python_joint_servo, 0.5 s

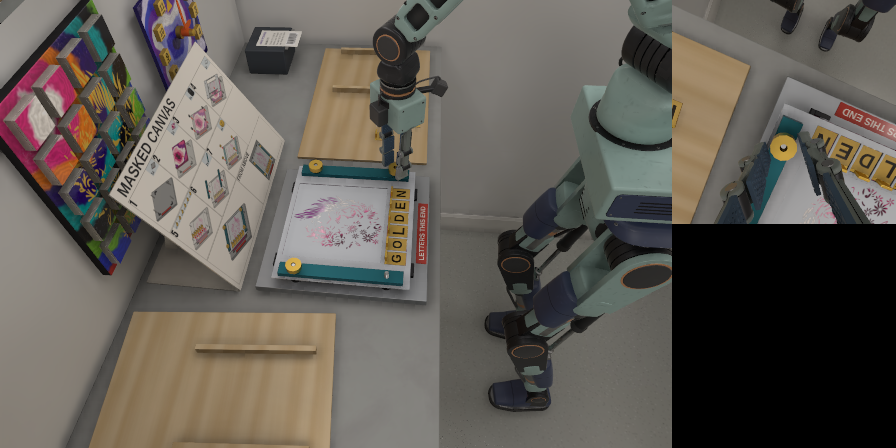R joints -30 36 -36 119 35 37 112, 446 6 81, -1 1 -100, -62 78 1, 36. Torso joints 426. Base. Camera 429 731 799, 13 -61 -78, -99 -13 -6
arm.servo_j([-0.532, 0.621, -0.625, 2.080, 0.619, 0.639, 1.952])
arm.gripper.move(0.036)
torso.move(0.426)
base.move(0.000, 0.000, 0.000)

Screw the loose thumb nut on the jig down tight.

arm.servo_j([-0.411, 0.580, -0.477, 2.085, 0.482, 0.589, 1.473])
